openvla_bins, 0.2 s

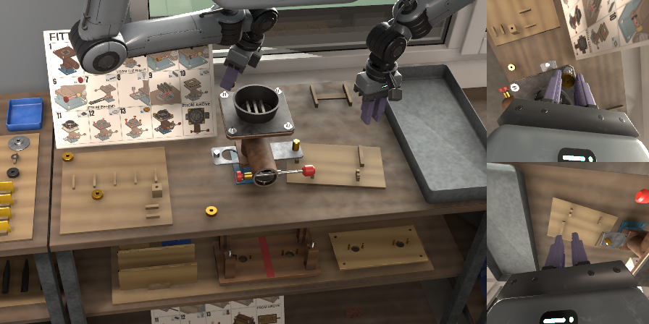R 303 -109 1685, -4 72 69, -91 26 -32, 18. L -34 -197 1703, -32 61 72, 30 -66 69, 27. Base. Camera 2075, 4 -72 -69

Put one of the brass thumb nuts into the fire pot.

128 128 128 128 128 128 48 127 129 129 127 130 126 0 128 128 128
